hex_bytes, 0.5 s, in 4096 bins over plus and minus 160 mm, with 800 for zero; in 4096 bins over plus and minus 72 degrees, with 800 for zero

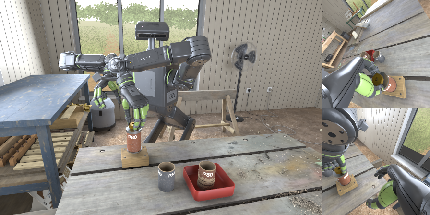R -211 251 773, 39 86 -33, -64 0 -76, 69, tips 15 4 125, 24 89 125, 7 88 125, -10 40 66, -21 39 59. L -96 284 629, -1 100 0, -69 0 72, 30, tips 15 -23 125, 24 -68 126, 6 -68 126, -10 -40 66, -21 -39 60. Base. Camera 441, 1 33 95, 100 -2 0

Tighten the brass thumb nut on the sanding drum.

7FD8017FE8008008004738008008008008008008008008008008008008008008007FA8137FB7FD7FD8E5DEF81872F7B47F38627EC7FE85B7DC8018017C88137FD7C8800800800
